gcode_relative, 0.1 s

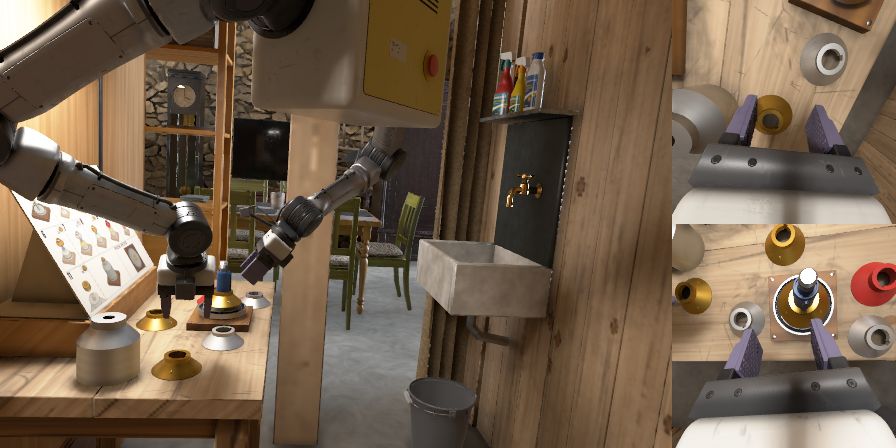R 327 -130 128, 46 46 -76, 71 -70 0, 61. L 285 80 105, 28 -27 -92, -69 -72 0, 61. Base. Camera -402 655 404, 54 -83 -14, -83 -55 7

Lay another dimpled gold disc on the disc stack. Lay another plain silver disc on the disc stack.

T1 G91 G1 X-9.6 Y16.2 Z-3.8 A-0.6 B1.3 C-1.0 S60.8
T2 G91 G1 X-3.8 Y9.0 Z-5.4 A0.4 B0.5 C-0.4 S60.9
